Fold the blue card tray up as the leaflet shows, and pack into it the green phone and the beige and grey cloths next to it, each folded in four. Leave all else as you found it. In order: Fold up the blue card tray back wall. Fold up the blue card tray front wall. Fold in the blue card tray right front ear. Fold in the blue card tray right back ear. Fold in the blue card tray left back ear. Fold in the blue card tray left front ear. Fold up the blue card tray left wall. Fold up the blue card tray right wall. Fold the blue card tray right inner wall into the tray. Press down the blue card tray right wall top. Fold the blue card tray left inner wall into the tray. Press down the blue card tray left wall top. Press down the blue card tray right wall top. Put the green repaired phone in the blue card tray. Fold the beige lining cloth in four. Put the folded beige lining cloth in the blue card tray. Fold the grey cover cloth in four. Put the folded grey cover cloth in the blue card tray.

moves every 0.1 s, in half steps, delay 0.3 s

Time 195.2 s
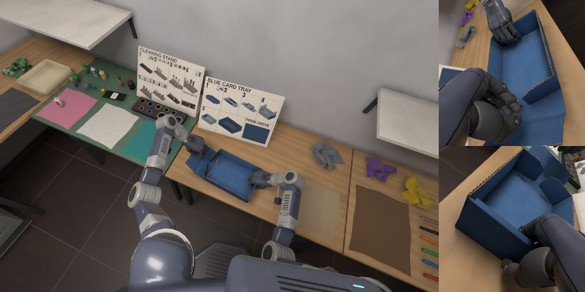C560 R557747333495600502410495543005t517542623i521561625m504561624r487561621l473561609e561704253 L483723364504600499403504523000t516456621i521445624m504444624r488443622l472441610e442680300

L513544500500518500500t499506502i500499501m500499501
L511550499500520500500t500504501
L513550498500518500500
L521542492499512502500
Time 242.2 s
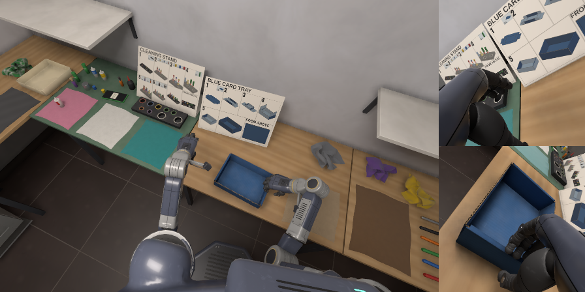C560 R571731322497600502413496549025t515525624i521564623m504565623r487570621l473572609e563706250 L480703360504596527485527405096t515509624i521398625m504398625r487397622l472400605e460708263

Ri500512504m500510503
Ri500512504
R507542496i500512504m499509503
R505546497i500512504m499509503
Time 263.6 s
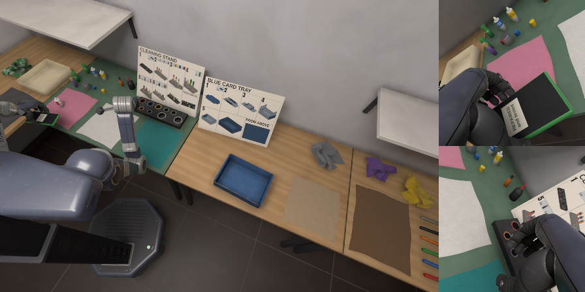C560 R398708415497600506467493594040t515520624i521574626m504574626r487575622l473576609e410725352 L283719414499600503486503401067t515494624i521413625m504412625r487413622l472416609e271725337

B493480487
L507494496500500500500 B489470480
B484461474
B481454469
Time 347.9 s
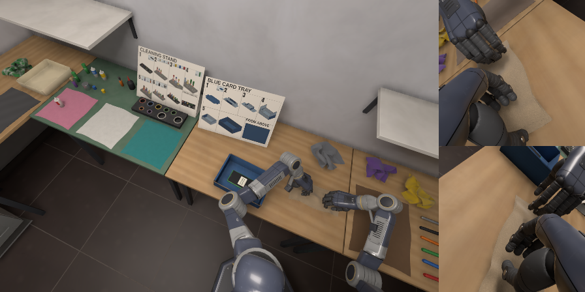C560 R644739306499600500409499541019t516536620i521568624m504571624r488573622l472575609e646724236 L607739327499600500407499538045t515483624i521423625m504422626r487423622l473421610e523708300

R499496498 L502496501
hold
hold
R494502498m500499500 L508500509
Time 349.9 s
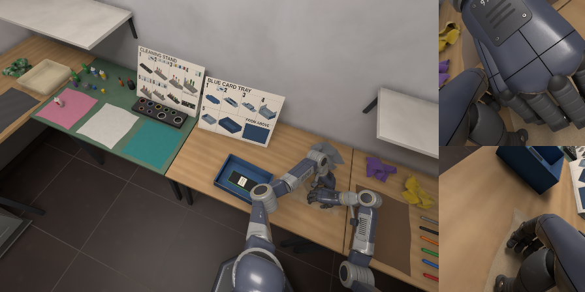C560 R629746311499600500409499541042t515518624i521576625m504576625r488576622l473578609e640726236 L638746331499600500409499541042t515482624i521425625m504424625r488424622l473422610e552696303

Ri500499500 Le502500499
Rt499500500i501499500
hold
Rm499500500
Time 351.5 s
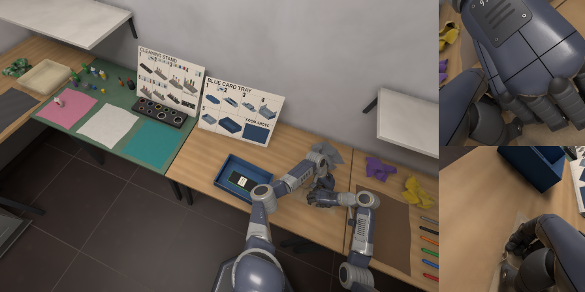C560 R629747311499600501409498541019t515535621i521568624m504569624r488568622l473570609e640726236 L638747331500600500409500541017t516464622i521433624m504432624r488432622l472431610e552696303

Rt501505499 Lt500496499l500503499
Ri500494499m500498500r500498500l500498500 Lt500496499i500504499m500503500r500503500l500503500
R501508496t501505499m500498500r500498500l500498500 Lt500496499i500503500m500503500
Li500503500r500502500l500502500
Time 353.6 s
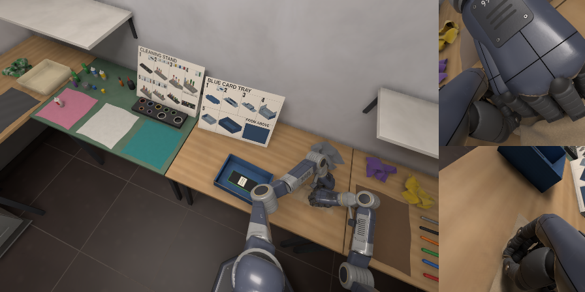C560 R629747311499600500409499541000t515544621i521558624m504558624r488557622l473559609e640726236 L638747331500600500409500541000t517456621i521442625m504445623r488446622l473444609e552696303

Rm500495499r500498500 Lt501485494m500503499r500501500
Rt502514494i499489496
Rl500499500 Li499513495l500501500
R501502498t502515494m500495498r500499500 L498502499t501485493m501504499r500501500
R501496498l500499500 L498496499i500514495l500501500
R499488498i500488496r500499500 L496490499
R499478498m500494498r500499500l500499500 L498476499t501484493m500504498r500501500
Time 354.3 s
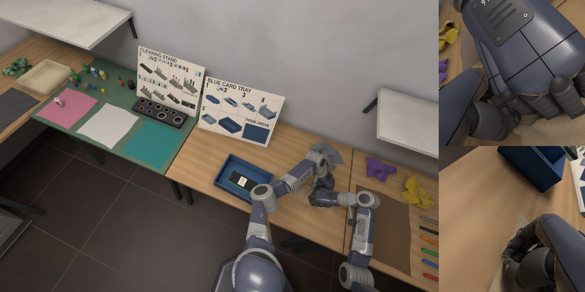C560 R629747311499600500409499541000t515544621i520557624m504557625r488554622l473556609e640726236 L638747331500600500409500541000t516455622i520442625m504446624r488448622l472446609e552696303

R499468498t502515493r500498500 L499466498l500501500
R499458498i499488496l499498500 L499458498
R499456498t502516493m501494498 L499456498i498515495
R499460498 L498460499
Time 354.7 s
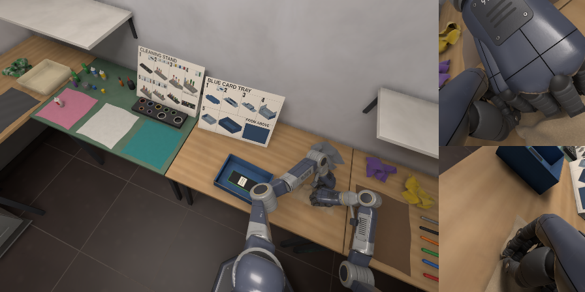C560 R629744311499600500409499541000t516544622i521557625m504557625r488553622l473555609e640725237 L638744331500600500409500541000t516454621i522442626m505449623r488449622l472446609e552696304

R498466499i499487495r500499500l500499500 L499466498r500501500
R501474498m500494497 L499472498m500502500l501501500
R501480498t502517492 L499480498m500503499
L501490498t500508504i499503500m500500502r500503500l500503500
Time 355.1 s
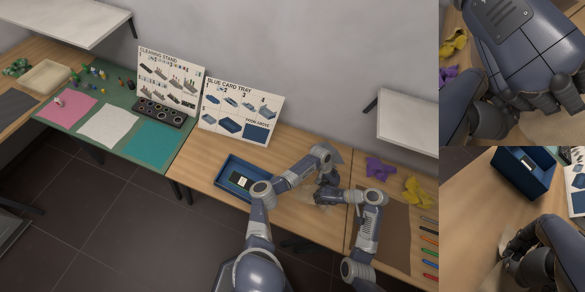C560 R629734311499600500409499541000t516544622i521556625m504556625r488552622l472553609e641723241 L638734331500600500409500541000t515451620i522446625m504448623r488449622l472447609e551692306

Lt500506504i499505500m500502502r500503500l500503500
Lt500507503i499502499m500498501r500499500l500499500
Lt501494498i499508497m500502499
Lt502483493i499513495m500505498
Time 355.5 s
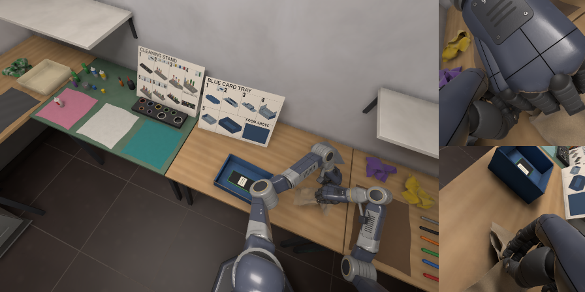C560 R629732311499600500409499541000t515544622i521556625m504556625r488551622l472553609e641722242 L638732331500600500409500541000t515455623i521445626m504449625r488452622l472450609e551691306

Lt503479490i499515494m501507497
Lt503480491m501506497
L496500499
hold
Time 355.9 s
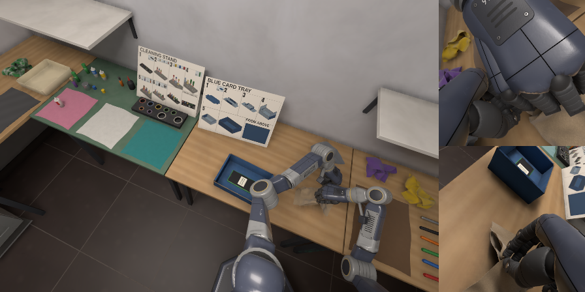C560 R629732311499600500409499541000t515544622i521556625m504556625r488551622l472553609e641722242 L638732331500600500409500541000t514453622i521447626m504450625r488449622l472448609e551691306

hold
hold
L501500496498500501500t503485493i499513495m500505498r500499500l500499500
L501500496495500503500t502495498i499507497m500501499r500497500l500497500
L499502496493500504500t501513501i500493499m500492500r500489500l500488500
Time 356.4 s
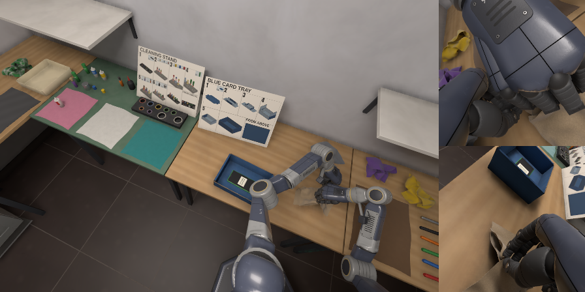C560 R629732311499600500409499541000t515544622i521556625m504556625r488551622l472553609e641722242 L638732331500600500409500541000t514452622i521447626m504449625r488449622l472447609e551692306

L497506495490500505500t501510502i499497499m500495500r500495500l500495500
L498510493488500505500t500516502i500490500m500489501r500490500l500493500
L498516491486500506500t500519501i500484500m500484500r500485500l499487500
L495530488486500506500t500518500i500484500m500486500l499486500
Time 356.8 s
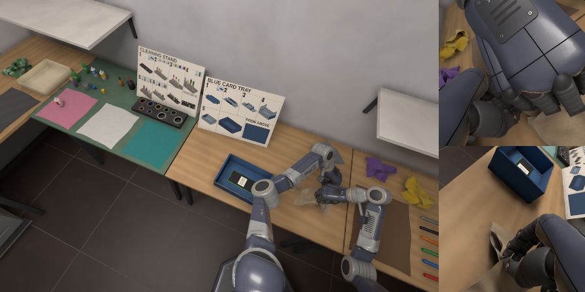C560 R629732311499600500409499541000t515544622i521556625m504556625r488551622l472553609e641722242 L638733331497600495409499541000t515457623i521444625m504446625r488443622l472441609e554690306

L492538485486500506500t500512500m500488500r500490500l500487500
L491538487490500505500r500495500l501494500
L493532489
L494526492500500500500
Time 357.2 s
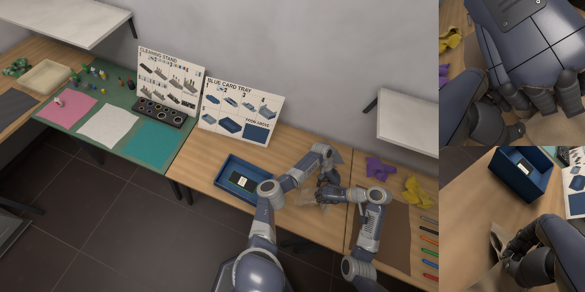C560 R629732311499600500409499541000t515544622i521556625m504556625r488551622l472553609e641722242 L638737329493599486409500541030t515475624i521430625m504431625r487430622l471429609e557689304

L497516495
L499508496
hold
hold
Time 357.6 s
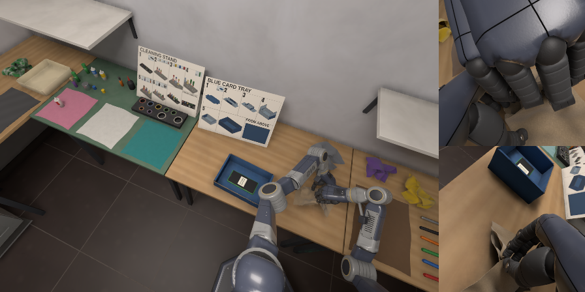C560 R629732311499600500409499541000t515544622i521556625m504556625r488551622l472553609e641722242 L636745327491598481409500541040t515481624i521426625m504425625r487425622l472423609e559691303

Lt500496500i500503500m500504500r500504500l500503500
Lt501492499m500502500r500506500l500506500
Lt501484497i500507499m500504499
Lt502478494i500510498m500506498r500505500l500505500
Li500510498
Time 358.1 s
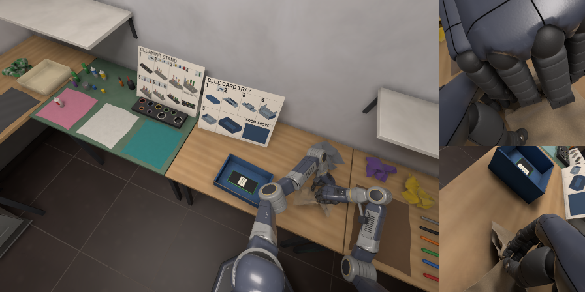C560 R629732311499600500409499541000t515544622i521556625m504556625r488551622l472553609e641722242 L636745327491598481409500541039t515480624i521427625m504426625r487426622l472424609e559692302

Lt501489497i500507499m500506499r500504500l500504500
Lt500494499i500505499m500504500r500504500l500504500
Li500504499m500504500r500504500l500504500
Lt500496499i500505499m500504500r500504500l500504500
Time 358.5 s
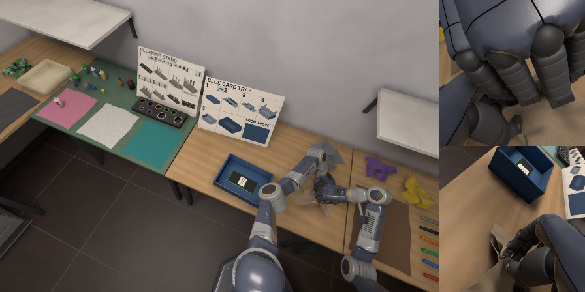C560 R629732311499600500409499541000t515544622i521556625m504556625r488551622l472553609e641722242 L636746327491598481409500541010t517460620i521437623m504432624r487432622l472430609e559692302

Lt500495499m500504500r500503500l500503500
Li500505499m500504500r500503500l500503500
Lt500494498i500506498m500504499r500503500l500503500
Lt500493497i499507498m500504499r500503500
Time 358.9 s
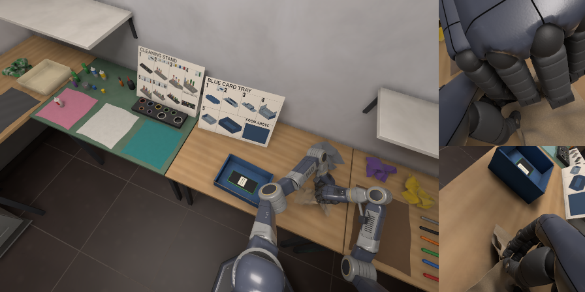C560 R629732311499600500409499541000t515544622i521556625m504556625r488551622l472553609e641722242 L636746327491598481409500541003t517456620i521440623m504437624r487437622l472435609e559692302

Ll500502500
hold
Lt500492497i500508498m500503499r500501500l501501500
Ll501501500
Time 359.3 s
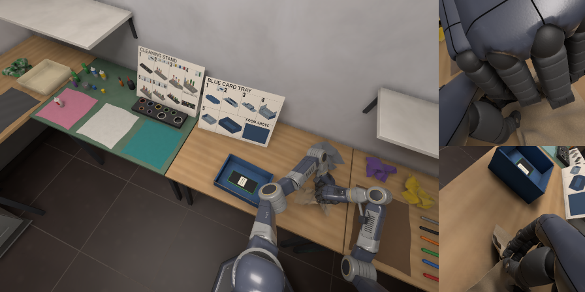C560 R629732311499600500409499541000t515544622i521556625m504556625r488551622l472553609e641722242 L636746327491598481409500541000t517455620i520441624m504440624r487442622l472439609e559692302

Lm500504499r500501500l500501500
Lr500501500l500502500
Lt501491496i500508497r500501500
R499496498t502516493 L498496499r500501500
R499494498 L498488499
R499490498i499488495 L500478500502500499500
R499486498 L499466502m500503499
R497480495t502515494i500488496 L498456501502500499500e490484512
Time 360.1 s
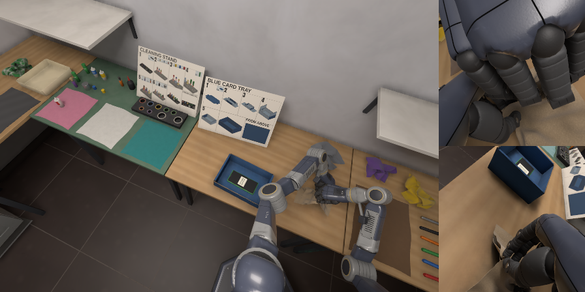C560 R629732311499600500409499541000t515544622i521556625m504556625r488551622l472553609e641722242 L636745327491598481409499541000t517456620i521442624m504441624r488444622l473442609e559691303

R495474494 L498450501505500497500e485484514
R493470496501500502500 L496448501507500498500t500490496i499509497m500503499
R491466495501500504500r500499500l500499500 L494446500505500497500
R489464495501500504500t501516493e512488510 L491446502505500497500r500501500
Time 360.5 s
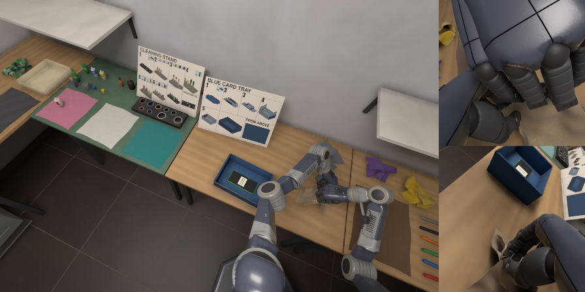C560 R629728310499600500409499541000t516544622i521556625m504556625r488551622l472553609e642721243 L637737328492598483409500541000t517456620i521442624m504441624r488444622l473442609e556689305

R488464498503500505500e520488508 L487448500507500498500m500504499l500501500
R485464500e522486509 L486452498505500497500
R482462497501500502500e522486509 L484456499502500499500
R480462498503502505500e520486508 L480460498502502499500t501489496
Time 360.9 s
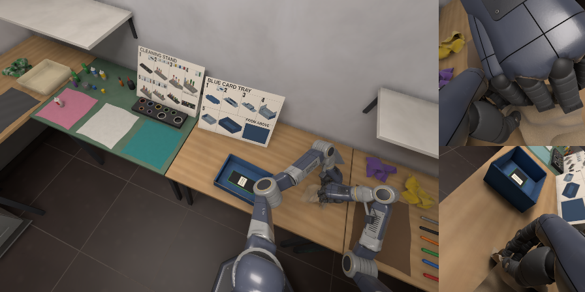C560 R627721310496600501409496541000t516544622i522555626m504554624r488550622l472552609e644719245 L635726329494599488409499541000t517456621i521442624m504442624r488444622l473442609e552687308

R473466498e517486507 L473462498
R465466500501502504500e516484511 L465464498501502498500i499510497
R459466498501502504500e514484510 L459466498500502500500r500501500l500501500
R457468497501502502500e512486510 L457468497500504500500m501504498
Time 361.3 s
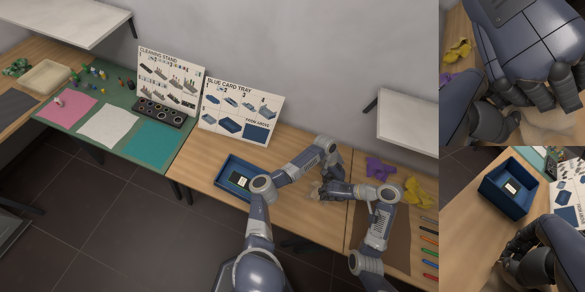C560 R623713310493600503409493542000t516544622i522555626m504554624r488550622l472552609e648716247 L631717329495599491409500542000t517455621i521441625m504442624r488445622l472443609e548686309

R457472497501504502500e507486511 L459470496t501488495i500511496
R463478497501502502500 L464476495r500501500
R473484498501500502500 L472482496
R484490499501500502500 L482490497500502500500
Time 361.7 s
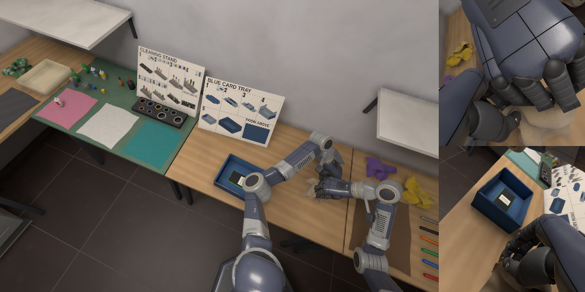C560 R614706310491600504410491543000t516544622i522555626m504554624r488550622l472552609e651712249 L623709329496600492410500543000t516456621i520441625m504442624r488446622l472444609e541686311

hold
R499498498
L501498498
hold
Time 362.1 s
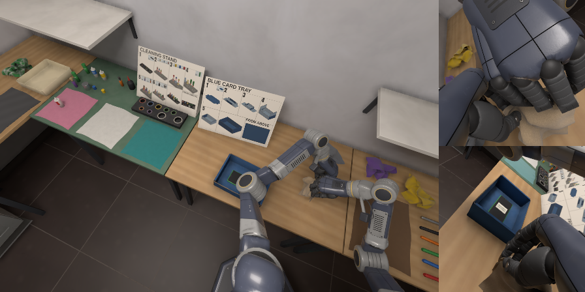C560 R609703310490599504411489544000t516544622i522555626m504554624r488550622l472552609e650712250 L618706328496600491410500544000t517455621i521441625m505442624r488446622l472444609e538686311

hold
hold
hold
hold
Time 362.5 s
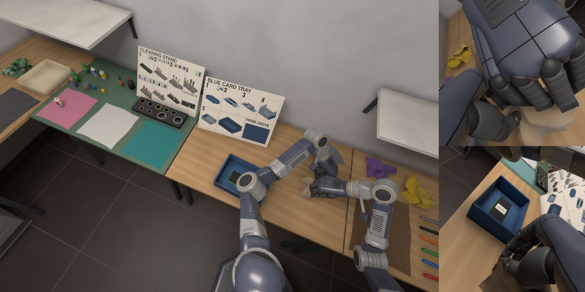C560 R609703310490599504411489544000t516544622i522555626m504554624r488550622l472552609e650712250 L618706328496600491410500544000t517455621i521441625m505442624r488446622l472444609e538686311

hold
hold
hold
hold
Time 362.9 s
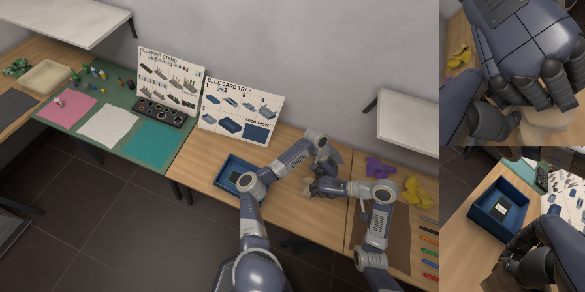C560 R609703310490599504411489544000t516544622i522555626m504554624r488550622l472552609e650712250 L618706328496600491410500544000t517455621i521441625m505442624r488446622l472444609e538686311

hold
R499500498501500498500
R499502498504500495500m500496499
R498506499505500491500t501510496i498491496m500498499r500501500l500502500
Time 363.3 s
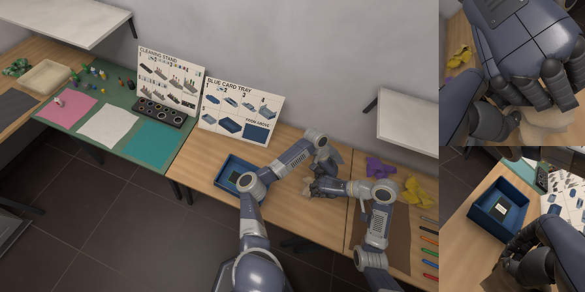C560 R609703310490599504411489544000t516544622i522555626m504554624r488550622l472552609e650712250 L618706328496600491410500544000t517455621i521441625m505442624r488446622l472444609e538686311

R498510499505502491500t500498500i499499499m500503501r500507500l500505500
R499512498507502490500t500488502i499506500m500508501r500513501l500510500
R499512496511500491500t500489502i500504500m500506501r500507499l500505500
R499510496511500493500t500482502i500513500m500512501r500508499l500512500
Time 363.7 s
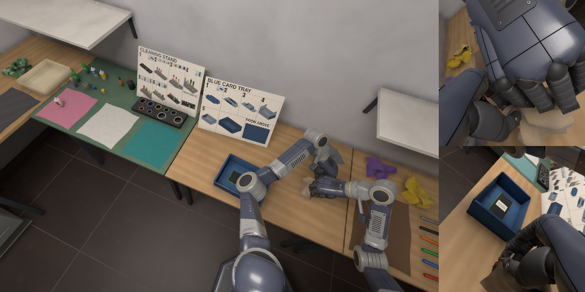C560 R609705310495600507410492544000t515544622i521556625m504554624r488552622l472554609e650712250 L618706328496600491410500544000t517455621i521441625m505442624r488446622l472444609e538686311

R497508495511500493500t500494501i500504500m500504500r500503499l500506500
R497508497508500494500t500490500i500510500m500510500r500510500l500508500
R499506498505500497500t500488500i500512500m500512500r500511500l500514500
R501502498502500499500r500511500l500512500
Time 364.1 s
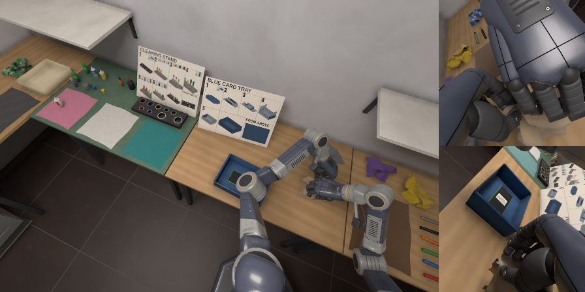C560 R609707310502599515410495544023t515528625i521565625m504565625r488562621l472566610e649715247 L618706328496600491410500544000t517455621i521441625m505442624r488446622l472444609e538686311

Rr500509500l500510499
hold
hold
hold
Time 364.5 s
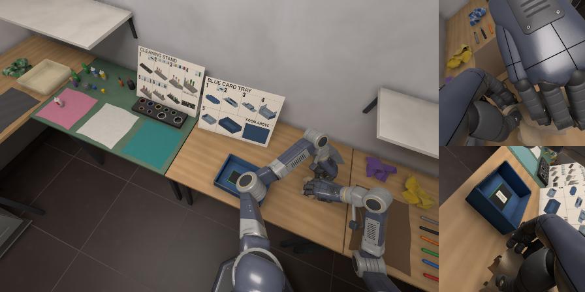C560 R609708310503598517410495544044t515518625i521576625m504576625r488574621l473578610e649716247 L618706328496600491410500544000t517455621i521441625m505442624r488446622l472444609e538686311

hold
hold
hold
hold
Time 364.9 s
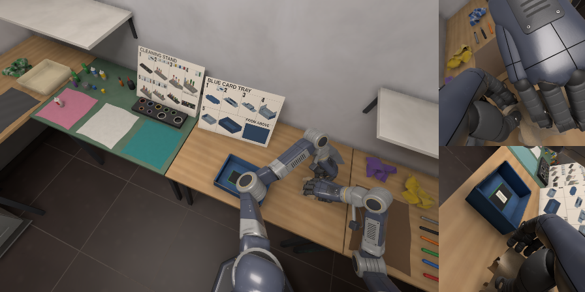C560 R609708310503598517410495544046t515516625i521577625m504577625r488577621l472580609e649715247 L618706328496600491410500544000t517455621i521441625m505442624r488446622l472444609e538686311

hold
hold
hold
hold
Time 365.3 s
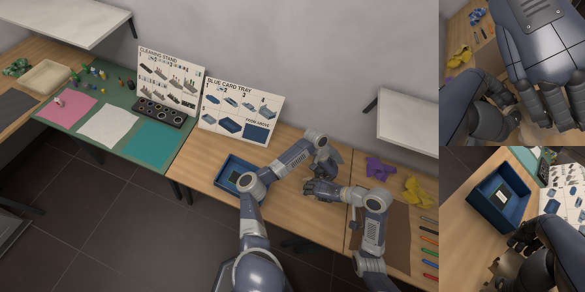C560 R609708310503598517410495544046t515516625i521577625m504577625r488577621l472580609e649715247 L618706328496600491410500544000t517455621i521441625m505442624r488446622l472444609e538686311

R499496498502500499500t500497500i500503500m500503500r500503500l500503500
R499492496506500495500m500504500r500504500
R502490494511500493500t500492500i500508500m500509500r500509500l501506501
R504490495513500491500t500497500i500503500m500503500r500503500l500502500
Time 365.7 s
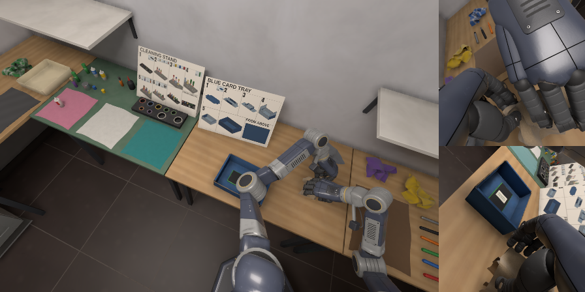C560 R609708310503598518410495544047t515516625i521577625m504577625r488577621l472580609e649715247 L618706328496600491410500544000t517455621i521441625m505442624r488446622l472444609e538686311

R504494495515500492500t500490500i500510500m500509500r500509500l500505500
R506500495517502491500t500497500i500503500m500503500r500503500
R505508497518502489500t500489500i500510500m500510500r500511500l500510497
R506514502518500489500t500496500i500503500m500504500r500504500l500504499
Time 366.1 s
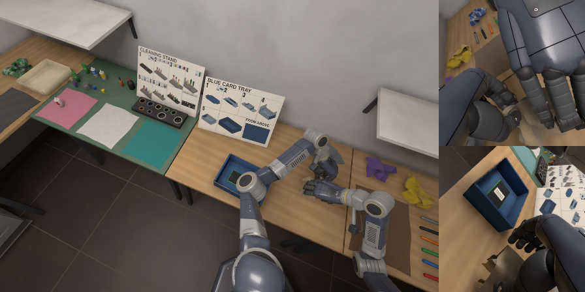C560 R609706310509596527410497543061t515509625i521585625m504585626r487585621l473586609e650716245 L618706328496600491410500544000t517455621i521441625m505442624r488446622l472444609e538686311

R507520506517500491500t500489500i500511500m500511500r500510500l500510496
R503524509517500491500t500490499m500510499r500509500l499508496
R503528511517500493500i500506500
R503530511516500494500i500504500r500505500
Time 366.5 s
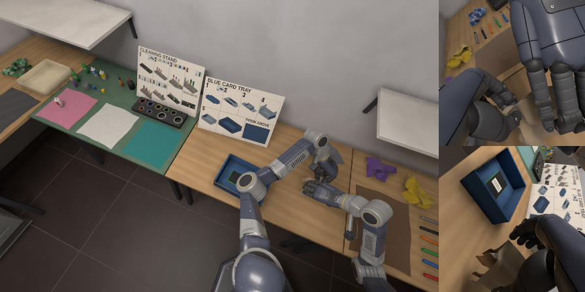C560 R611708311516591538410498543076t515501625i521592626m504592626r487593621l473594607e650719242 L618706328496600491410500544000t517455621i521441625m505442624r488446622l472444609e538686311

R503526509512500495500m501501500r500502500
R502520507507500496500
hold
R500502500
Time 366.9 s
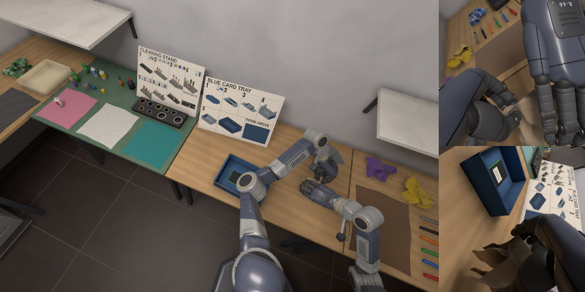C560 R612714314521585549410497543095t515492624i521602625m503602625r487603622l472601604e648725234 L618706328496600491410500544000t517455621i521441625m505442624r488446622l472444609e538686311

hold
hold
R501500498501502498500t500506500i500496500m500495500r500496500
Rt500511500i500491500m500490500r500491500l501494503
R500500500499502498500t500512500i500489499m500488500r500488500
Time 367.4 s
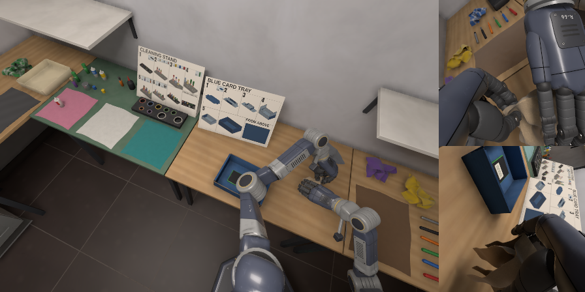C560 R612716315522583551410497543096t515492624i521602625m504602625r487603622l472601604e647726231 L618706328496600491410500544000t517455621i521441625m505442624r488446622l472444609e538686311

R500500500499502498500i500489499r500488500l500494503
R500500500499502498500t500507500i500488500m500489500r500488500l500490503
R501502498499502498500t500510500r500488500l500484503
R501502498499502496500t500514500i500488500m500488500r500488500l500484502
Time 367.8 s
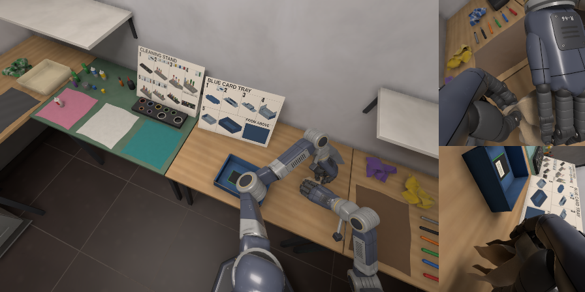C560 R613717315524583550411499545072t515504624i521590625m504590625r487591622l473596606e647726232 L618706328496600491410500544000t517455621i521441625m505442624r488446622l472444609e538686311

R498500499499502496500t500512500i500492500m500488500r500493500
R500500500499502498500t500510500i500488500m500488500r500489500l500489500
R501500498499502498500t500509500i500488500m499488500
R501500498499502498500t500509500i500488500m499489500r500488500l500488500
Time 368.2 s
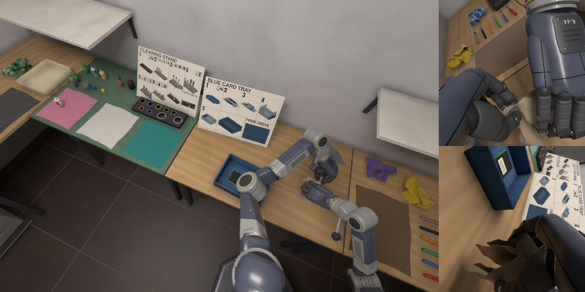C560 R613717316527583549411502546045t515517624i521577625m505577625r487577622l472578609e647726233 L618706328496600491410500544000t517455621i521441625m505442624r488446622l472444609e538686311

R499500498499502498500t500502500i500495500m500495500r500495500l500495500
R500500500499502498500t500503500i500495500m500495500r500495500l500495500
R500500500499502498500t500503500i500495500m500495500r500494500l500494500
R499500498499502498500
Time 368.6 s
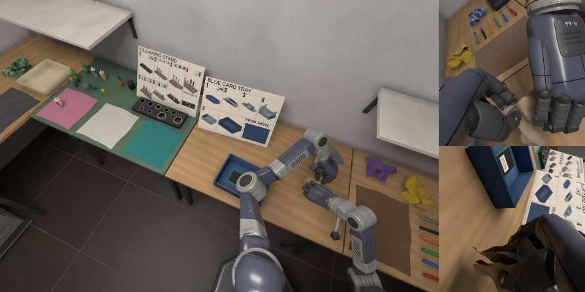C560 R613717315530583547412504548023t515526624i521564625m504564625r487565622l472567609e647725233 L618706328496600491410500544000t517455621i521441625m505442624r488446622l472444609e538686311

R499500498t500505500i500495500m500495500r500494500l500494500
Rt500505500i500495500m500495500r500494500l500494500
Rt500505500i500495500m500495500r500494500l500494500
Rt500505500i500494500m500495500r500494500l500494500
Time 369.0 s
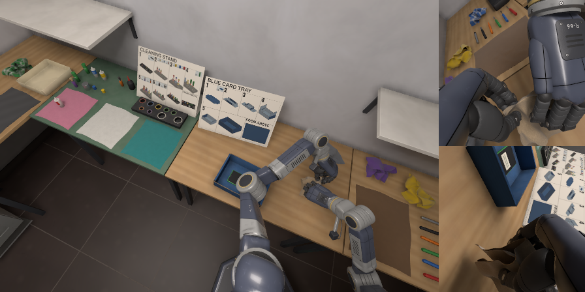C560 R613718316532583546413506549015t515529624i521559625m504559625r487559622l472561609e647725234 L618706328496600491410500544000t517455621i521441625m505442624r488446622l472444609e538686311

Rt500505500i500494500m500495500r500494500l500494500
Rt500505500i500494499m500495500r500494500l500494499
Rt500505500i500494498m500495500r500495499l501495499
Rt500507500m500495500 Lm500504499
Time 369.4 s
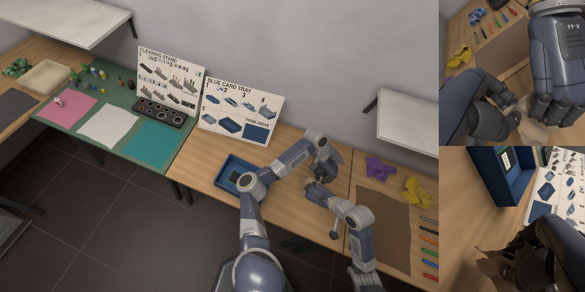C560 R613718316532583546413506549003t515535624i521553626m504553625r487552622l472554610e647725234 L618706328496600491410500544000t517455621i521441625m505442624r488446622l472444609e538686311

Rt501507498m501498499
Rt502516495i499491497m501495497
Rt502524491i498487495m501492496 Lm500504498l500501500
Rt502525490i498485494m501491496
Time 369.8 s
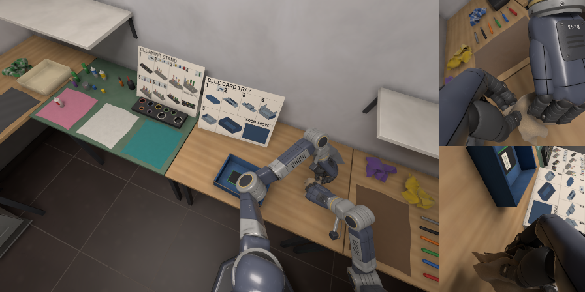C560 R613718316532583546413506548001t515535626i522551626m503550627r487548622l473550609e647725234 L618706328496600491410500544000t517455621i521441625m505443625r488446622l472444609e538686311

hold
hold
Rt502527490i494490495 Lt500491497i499510497m500503499l500499500
L500498500t499500500i500505499m500501500r500496500l500496500
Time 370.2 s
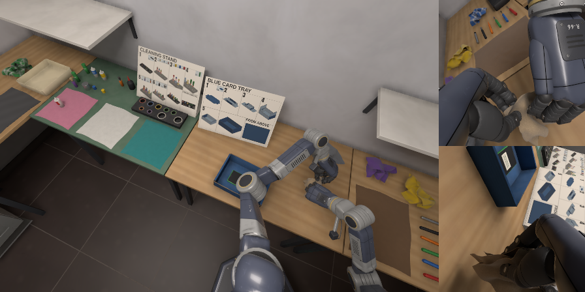C560 R613718316532583546413506548000t515535626i524549625m504550627r487548622l473550609e647725234 L618706328496600491410500544000t517456621i521441625m504443624r488446622l472445609e538686311

L500496500t498511503i500498500m500496501r500492500l500494500
Ri498487494 Li501500500m500498501r500494500l500494500
L501494498t498518502i500490500m500489501r500492500l500490500
L502492501t499507501i500496500m500497500r500497500l500496500
